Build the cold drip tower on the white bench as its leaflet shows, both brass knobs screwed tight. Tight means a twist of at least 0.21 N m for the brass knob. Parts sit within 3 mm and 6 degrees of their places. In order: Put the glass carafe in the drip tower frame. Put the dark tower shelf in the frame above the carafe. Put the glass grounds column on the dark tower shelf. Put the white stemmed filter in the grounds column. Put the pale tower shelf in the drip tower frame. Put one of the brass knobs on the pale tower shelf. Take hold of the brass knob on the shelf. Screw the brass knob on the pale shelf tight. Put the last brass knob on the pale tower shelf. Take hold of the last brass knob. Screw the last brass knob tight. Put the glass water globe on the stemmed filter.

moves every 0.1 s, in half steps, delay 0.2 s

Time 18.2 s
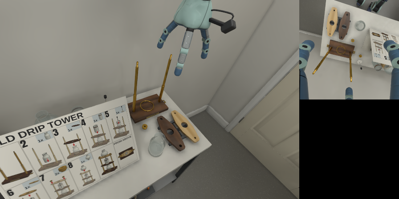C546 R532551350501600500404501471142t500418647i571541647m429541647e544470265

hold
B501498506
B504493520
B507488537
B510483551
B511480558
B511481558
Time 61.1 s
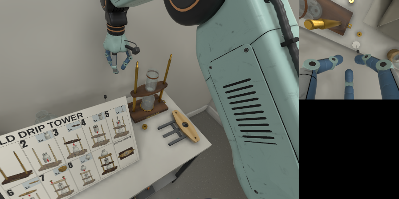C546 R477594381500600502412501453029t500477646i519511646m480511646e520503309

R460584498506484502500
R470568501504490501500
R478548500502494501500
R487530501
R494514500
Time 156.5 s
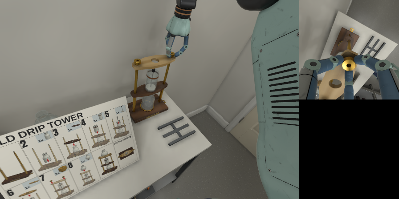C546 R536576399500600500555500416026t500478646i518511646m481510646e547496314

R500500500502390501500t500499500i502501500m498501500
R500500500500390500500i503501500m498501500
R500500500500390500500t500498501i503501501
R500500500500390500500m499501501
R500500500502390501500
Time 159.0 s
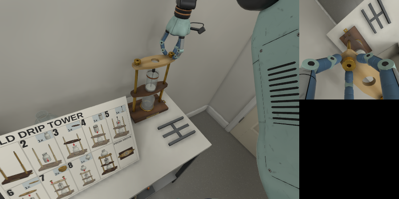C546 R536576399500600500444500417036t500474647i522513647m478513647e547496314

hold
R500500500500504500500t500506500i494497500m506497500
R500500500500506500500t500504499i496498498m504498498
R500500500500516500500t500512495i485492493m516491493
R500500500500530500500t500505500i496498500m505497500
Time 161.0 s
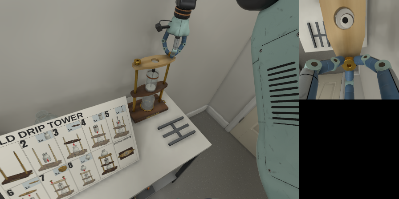C546 R536577399500600500519500598021t500481645i516509645m485510645e547496314

R498498499500586500500
R500498500500568500500
R500498500500554500500m528481477
R500498500498544499500
R500498500500536500500
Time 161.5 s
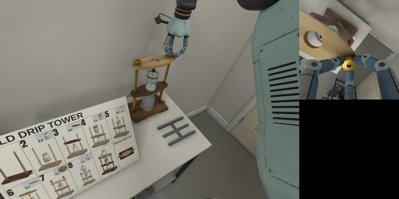C546 R536577399500600500584500554021t500481645i517509645m485510645e547496314

R500498500500532500500
R500498500500530500500m527479478
R500498500500530500500
R500498500500530500500i467487477m526477478
R500498500500530500500
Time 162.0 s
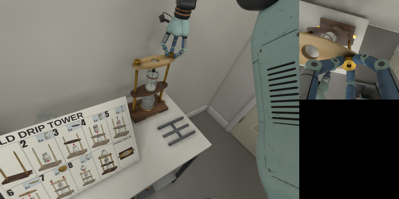C546 R536577399500600500597500523021t500481645i518506645m487512645e547496314

R500498500500528500500i466490477m524475478
R500498500500522500500
R500498500500514500500i466491477m523474478
R500498500500512500500
R500498500500512500500t501524486m523473477
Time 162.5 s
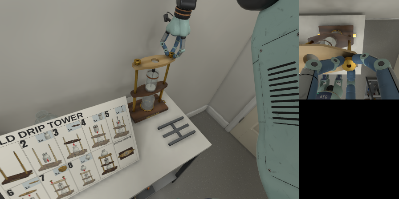C546 R536577399500600500600500500021t500481645i518505645m487513645e547496314

R500498500500512500500
R500500500500500500500t501524486i465493477m522471477
hold
hold
hold
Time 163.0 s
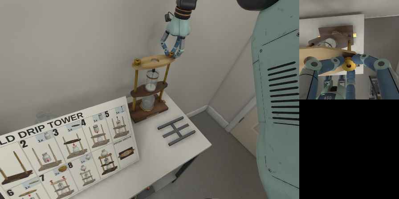C546 R536577399499600500600501495021t500481645i517506645m486512645e547496314

Rt501524486i466493478m523471477
Rt501523487i467492478m523472477
Rt500512495i484494492m514486491
R500498500t500499500i500499500m501500500
R500496500t500498500i502501500m498501500
R500496500t500496500i503503500m496501500
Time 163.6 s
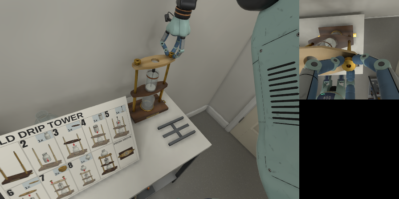C546 R536577399499600500600501496021t500481645i517506645m486512645e547496314

R500488500t500488500i509509500m488504500
R500476500t500481501i515513501m480508501
R493470495500498500500t500486501i512510501m485506501
R485468490500494500500
R465470480500486500500m497500500
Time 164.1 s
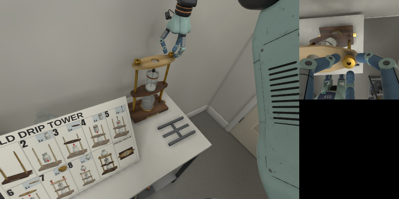C546 R536574399500600500600501495045t500468646i526513646m475517646e547496314

R437474468500476500500
R413478454500464500500i501501500
R397484446498454499500
R392492442498446499500
R390502441500440500500
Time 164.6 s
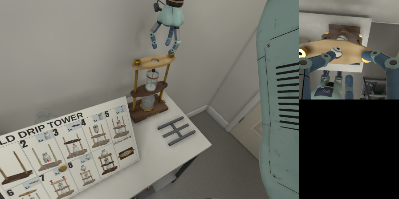C546 R523566392500600501599500514061t500461647i533519646m466519646e542491308

R390510441500436500500
R389516443499432502500
R391526444499428502500
R392532446499426502500
R392540446499426502500
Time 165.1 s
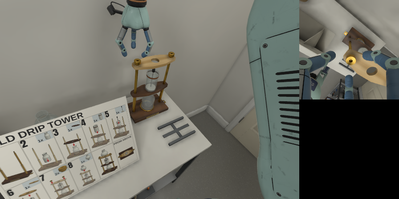C546 R492567376500600500575499566062t500461647i534519646m466519646e531488300

R396546448499426502500
R400552449500426500500
R401556450500426500500
R401560452499426502500
R403564452499428502500
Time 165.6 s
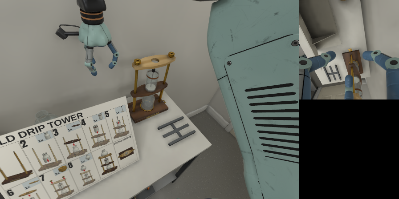C546 R463579361501600500514500599062t500461647i534519646m466519646e517493297

R404568453499432502500
R404570453499438502500
R408566456499444502500
R411564458501450503500
R422554462501462503500
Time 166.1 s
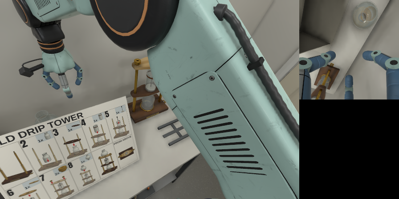C546 R437597348501600500450501587062t500461647i534519646m466519646e501507296

R436542467499472502500
R452530475499480502500
R466520483501488503500
R481508493
R493502497500498500500
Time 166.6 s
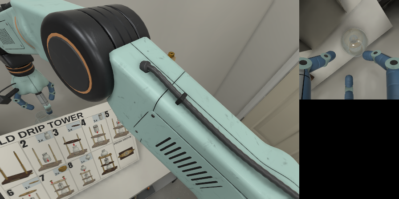C546 R417610339501600500424501565062t500461647i534519646m466519646e488524294

hold
hold
R500502500
R496516499
R491530495
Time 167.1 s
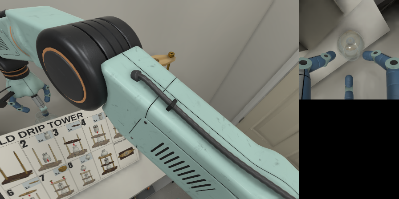C546 R414611337500600500422500563062t500461647i534519646m466519646e486527293

R493540495
R496544499
R500536500
R500526500
R500514500
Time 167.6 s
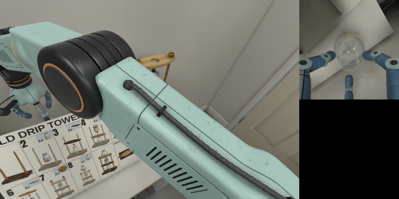C546 R413620337500600500422500563062t500461647i534519646m466519646e484532293

hold
hold
hold
Rt500512500i490495501m510494500
hold
Rt500512500i490494500m510494500
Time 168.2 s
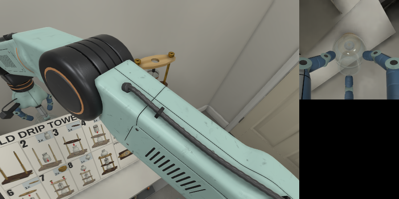C546 R413623337500600500422500563062t500461647i534519646m466519646e484534294

Ri495497500m504498500
Rt500500499i499499499m504498500
Rt500508497i490494496m508495497
Rt500516494i480488491m517490492
Rt500516494
hold
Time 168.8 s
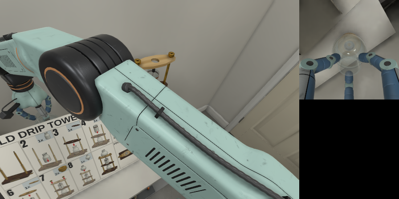C546 R413623337500600500422500563039t500472647i525515647m477513646e484533294

Ri482489492
hold
Ri482488492
hold
R500492500
R500476500
R500460500
R500448500t500515494i481487491m517491492
R505444504t500517493i479486489m520490490
R516450508500498500500t500519492i477485488m522488489
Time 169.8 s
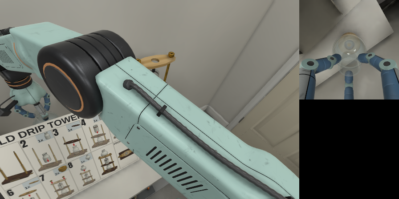C546 R413618337500600500422500563038t500473646i524515647m477513646e484531293

R532448518500496500500t500520492i475484487m523488488
R547436529500492500500
R557422535500490500500
R563414537500488500500
R565412538498486499500
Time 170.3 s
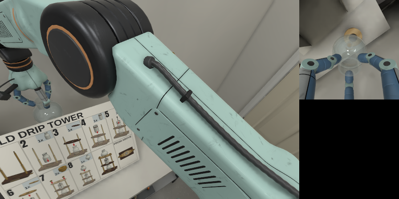C546 R419603341500600500420500560037t500474646i525514647m478513646e490519294

R566412540498486499500
R568412541501484498500
R569414539501482498500
R569416539500482500500
R570420542500482500500
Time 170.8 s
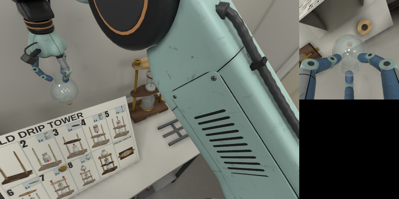C546 R438580351500600500413500549037t500474646i525514647m478513646e503503296

R572422540501482498500
R576424542501482498500m522487488
R581426541500482500500
R582430542498480499500
R585434541499480497500
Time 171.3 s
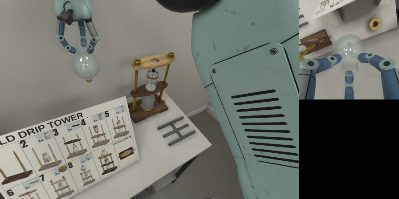C546 R457558362500600500406499533037t500474646i525514647m478513646e515494297

R587438542501482498500
R589444540500484500500
R593450542500484500500
R599456544500484500500
R601466543500484500500
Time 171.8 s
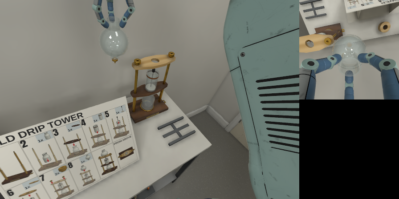C546 R481540374499600500401500516037t500474647i525514647m478513646e526491300

R603480539501486498500
R602494537501488498500
R587512531500490500500
R561530521500494500500
R536538512501496498500
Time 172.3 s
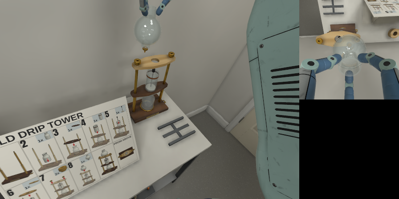C546 R509533385499600500400499502037t500474646i524514647m478513646e537490305

R514532503
R504520501
R500506500
hold
hold
